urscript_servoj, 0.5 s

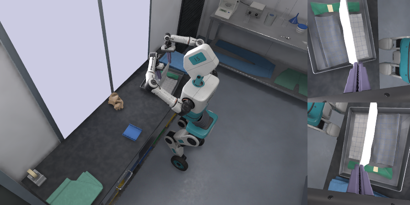R joints 121 33 -115 67 -53 106 109, 487 -248 230, -27 6 -96, 94 22 -25, 2. L joints 114 13 -96 73 129 -94 -17, 435 -3 232, -23 -17 -96, -95 -17 25, 2. Torso joints 253. Base. Camera -290 1231 1639, 33 -53 -78, -81 -58 6
servoj([2.1102, 0.5706, -2.0082, 1.1642, -0.9224, 1.8445, 1.8955]) # right
rq_move(251) # right
servoj([1.9921, 0.2197, -1.6791, 1.2767, 2.2513, -1.6400, -0.2970]) # left
rq_move(251) # left
set_torso([0.253])
set_base([0.000, 0.000, 0.0000])

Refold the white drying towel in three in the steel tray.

servoj([2.1160, 0.6369, -2.0229, 1.3095, -0.9218, 1.8321, 1.9548]) # right
rq_move(250) # right
servoj([1.9629, 0.2422, -1.6692, 1.3863, 2.2648, -1.6057, -0.2275]) # left
rq_move(246) # left
